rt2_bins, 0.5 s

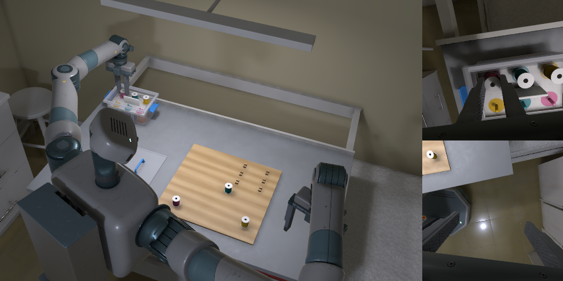R 334 -502 363, 0 0 -100, 0 -100 0, 128. L 661 658 88, 0 0 -100, 35 -94 0, 29. Base. Camera -430 -724 1431, 57 44 -69, 64 -77 4

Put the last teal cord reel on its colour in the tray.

0 128 128 128 128 128 128 0 128 128 134 128 127 128 168 128 128 128
